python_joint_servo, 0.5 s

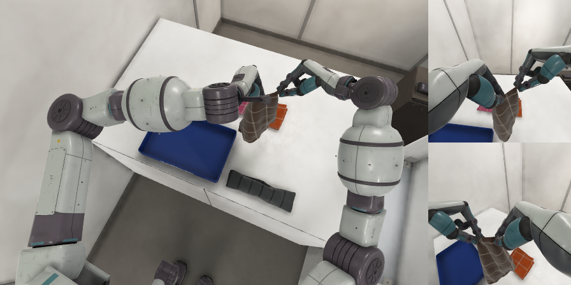R joints 104 29 -42 70 98 -76 12, 881 -63 1179, -32 59 -74, 82 56 9, 0, tips 21 48 154, 27 64 155, 9 56 78. L joints 122 33 -74 104 50 -85 102, 833 -1 1178, 28 -38 -88, -89 -44 -9, 0, tips 18 -46 153, 26 -61 154, 9 -56 78. Torso joints 405. Base. Camera 404 -83 1847, 30 20 -93, 45 -89 -4
right.servo_j([1.814, 0.497, -0.740, 1.213, 1.719, -1.335, 0.204])
right.gripper.move(0.000)
right.move_thumb(0.021, 0.048, 0.154)
right.move_index(0.027, 0.064, 0.155)
right.move_middle(0.009, 0.056, 0.078)
left.servo_j([2.122, 0.576, -1.296, 1.821, 0.879, -1.489, 1.779])
left.gripper.move(0.000)
left.move_thumb(0.018, -0.046, 0.153)
left.move_index(0.026, -0.061, 0.154)
left.move_middle(0.009, -0.056, 0.078)
torso.move(0.405)
base.move(0.000, 0.000, 0.000)

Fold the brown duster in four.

right.servo_j([1.815, 0.497, -0.740, 1.212, 1.719, -1.335, 0.203])
right.move_thumb(0.023, 0.062, 0.149)
right.move_index(0.028, 0.050, 0.150)
right.move_middle(0.009, 0.056, 0.079)
left.move_thumb(0.022, -0.060, 0.149)
left.move_index(0.027, -0.050, 0.149)
